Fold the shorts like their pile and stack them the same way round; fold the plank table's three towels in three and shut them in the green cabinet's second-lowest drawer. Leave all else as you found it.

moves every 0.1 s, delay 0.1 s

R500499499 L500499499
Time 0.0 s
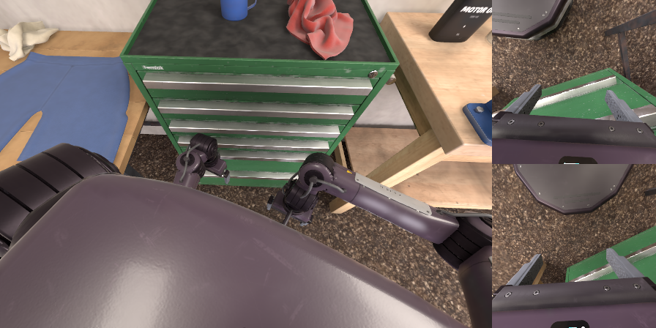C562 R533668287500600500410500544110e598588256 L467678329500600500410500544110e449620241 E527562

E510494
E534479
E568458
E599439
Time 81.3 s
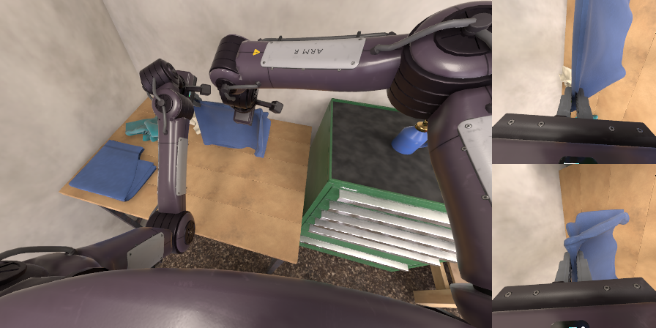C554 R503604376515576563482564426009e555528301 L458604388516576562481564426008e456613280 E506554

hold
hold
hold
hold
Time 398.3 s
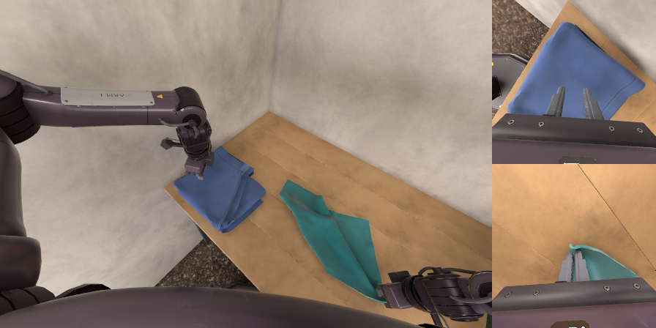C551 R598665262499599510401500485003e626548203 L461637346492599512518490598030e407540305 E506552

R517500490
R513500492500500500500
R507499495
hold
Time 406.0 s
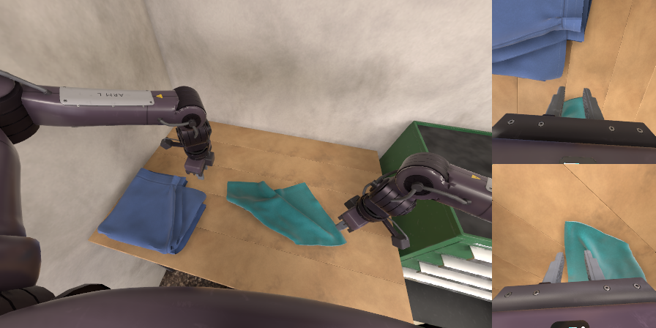C551 R575647306496599509412500453034e628557250 L461637346492599512518490598030e407540304 E506552

R484499513500495500500 B499501476
R484499512500495500500 B500501475
R484499511500495500500 B500501475
R484499511501495500500 B499501475
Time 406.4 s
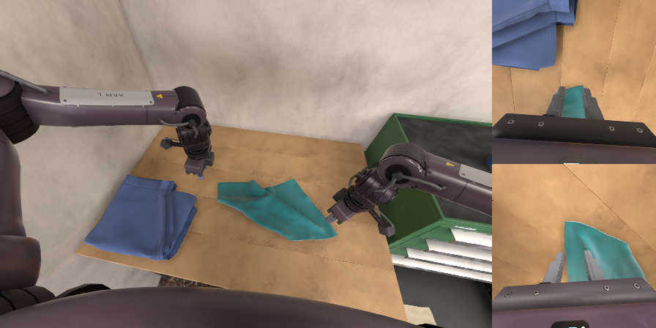C551 R568647311495600508416500446034e625558259 L461637346492599512518490598030e407540304 E506552

R484499511501495500500 B499501475
R484499510500495500500 B500501475
R484499510500495500500 B500500476
R483499510500495500500e488500519 B500500476
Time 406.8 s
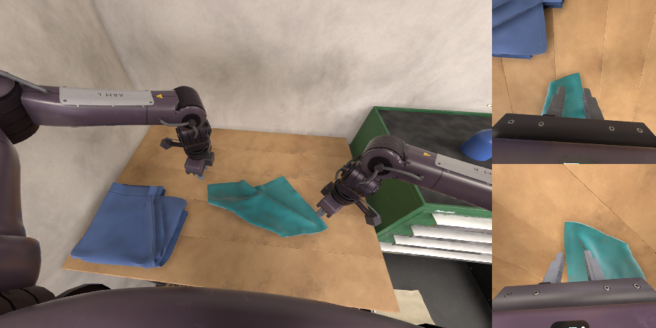C551 R561647316494599508420500439034e621559267 L461637346492599512518490598030e407540304 E506552

R483499510500496500500e488498519 B499501476
R484500509500496500500 B499501476
R484499508500495500500 B500501477
R483498508501495500500 B500501477
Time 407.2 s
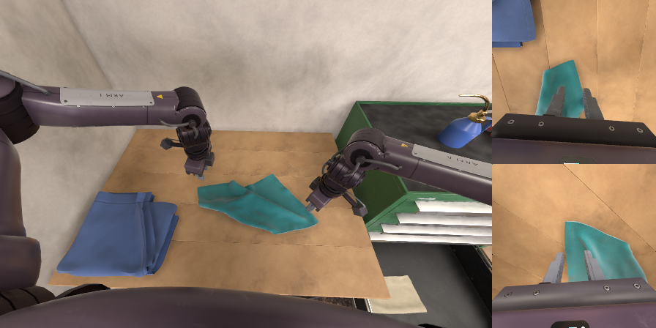C551 R554647321494600507425500434034e616559274 L461637346492599512518490598030e407540304 E506552

R483500508501495500500 B499501477
R484500507500496500500 B499501478
R484499506500496500500 B500500479
R484499506500496500500 B500500479
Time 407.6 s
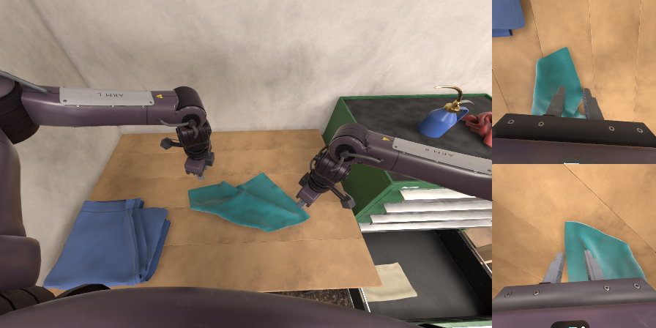C551 R547647325493600507430500429034e610560280 L461637346492599512518490598030e407540304 E506552

R485499507500496500500 B500501479
R486499506500496500500 B499501479
R485499505500496500500 B499501480
R485499504501496500500 B500501480
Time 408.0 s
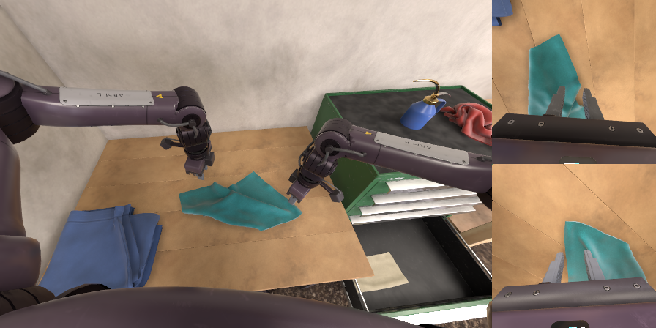C552 R540647328493600506435500424034e605561285 L461637346492599512518490598030e407540303 E506552

R486499504501496500500 B500500481
R487500505500496500500 B500500482
R487499504500496501500 B500501482
R487499503500497501500 B500501482
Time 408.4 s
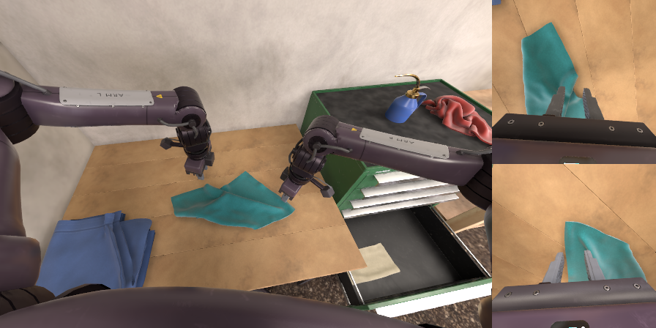C551 R534647330492600506440500420034e600561289 L461637346492599512518490598030e408540304 E506552

R487499502500497500500e489497508 B499500484
R488499502500497500500 B499500485
R489499502500497500500 B500501485
R489500502500497500500 B500501485
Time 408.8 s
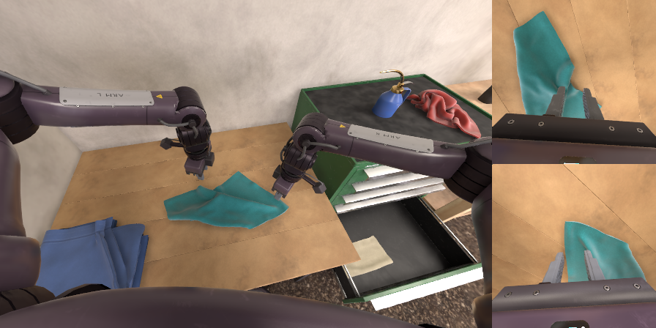C551 R528647332492599506443500418034e596560292 L461637346492599512518490598030e408540304 E506552

R489500503500497500500 B500500486
R490499501500497500500 B500500487
R492499500501498500500 B500500488
R492499501501498500500 B499501489
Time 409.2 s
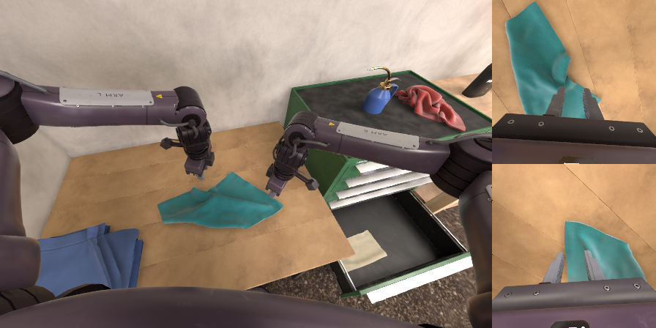C551 R523647333491600505447500415034e591561294 L461637346492599512518490598030e408540304 E506552

R492499501500498500500 B499501490
R492499500500498500500 B500500490
R493500500500498500500 B500500491
R495500501 B500500492
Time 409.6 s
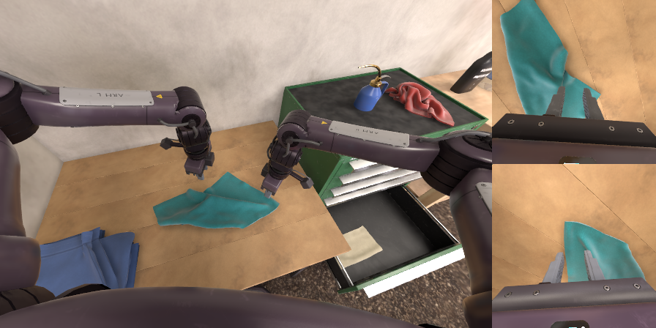C551 R520647334491599505450500413034e589561296 L461637346492599512518490598030e408540304 E506552

R495499500500499500500 B500500493
R495499500 B500500493
R496499500500499500500 B500501494
R497499499 B500500495
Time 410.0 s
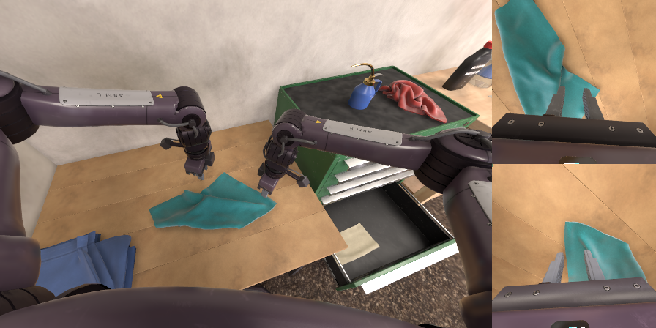C551 R517647335491600505451500413034e586561297 L461637346492599512518490598030e408540304 E506552

R497499499500499500500 B500500497
B500500498
R500500499 B500500498
hold
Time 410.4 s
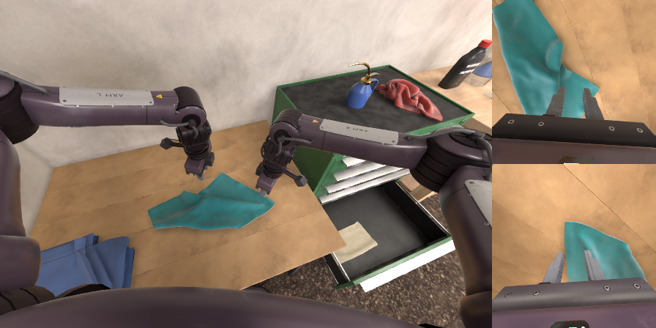C551 R516647335491600504453500412034e585561298 L461637346492599512518490598030e408540304 E506552

R500499499
hold
hold
hold
R502502499500501500500 L506500505499502499505
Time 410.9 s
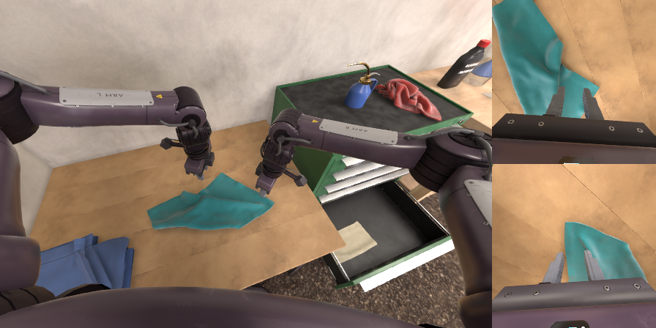C551 R516647335491600505453500412034e585561298 L461637346492599512518490598030e408540304 E506552

R504506499500502500500e499496501 L512502511498505498500
R505510499500503499500e497494502 L517506517497508497500
R505511500500503499500 L521509520496510497500
R505513500500503500500 L520513520496511496500
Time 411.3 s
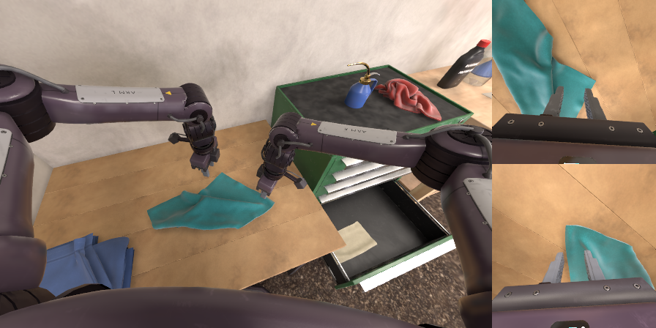C551 R517650335493600505450500414034e584560298 L467639352497600508526493596035e412541306 E506552

R505514499500504500500 L518516517496511496500
R504513499 L515518514496511496500
R502512498500502500500 L513519511496511496500
R501513498 L509522508496511496500
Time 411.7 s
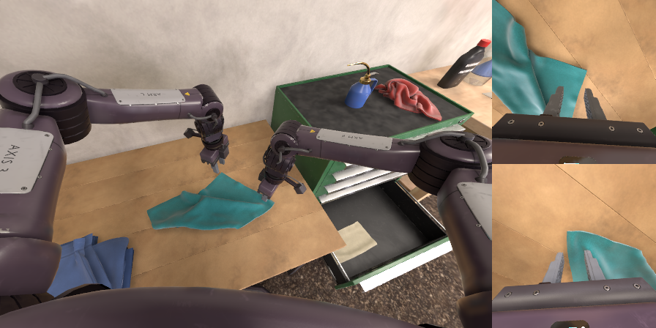C552 R519657335493600505446500416034e584563297 L474647360503600501542498591035e422546310 E506552

R501514499 L507523505496511496500
R501514499 L504526503497508497500
R501513499 L502528501499504498500
R500510498 L501526499
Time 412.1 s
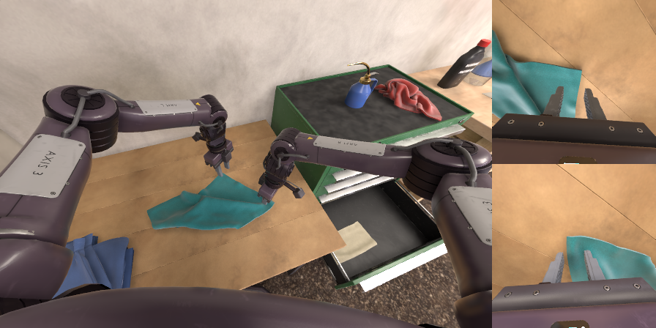C552 R519663335493600505445500416034e583566297 L476659362508600494554500584035e430553313 E506552

R499507498 L500520499
R500503499 L500511499
hold
L500499498
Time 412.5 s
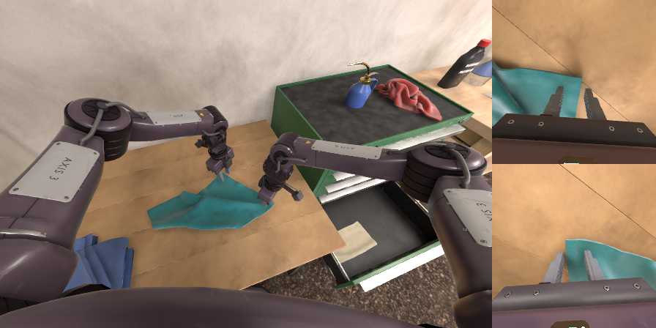C552 R519666335493600505445500416034e583568297 L477666362509599495555500584035e433559313 E506552

hold
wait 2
R501499499 L499499499
hold
L499499498
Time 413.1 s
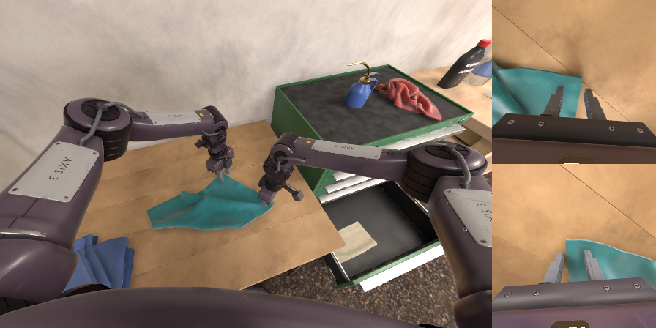C552 R519666335493600505445500416034e583568297 L477666362509599495555500584035e432559313 E506552

hold
hold
L500499499
R501500499 L500500499
R500501499 L500502498
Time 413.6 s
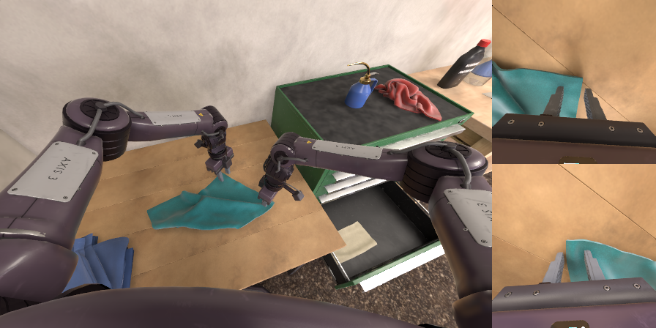C552 R519666335493600505445500416034e583568297 L476666362509599495555500584035e432558313 E506552

R500501499 L500503498
L500503499
R500501499 L501503499
L501503498
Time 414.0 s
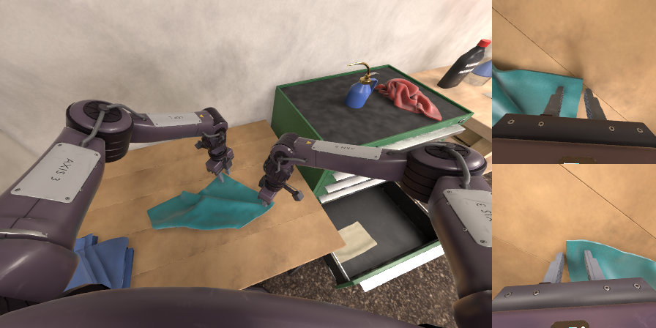C551 R519666335493600505445500416034e583568297 L476667362508599495555500584035e433559313 E506552

R500501499
R500501499
R500501499
R500501499
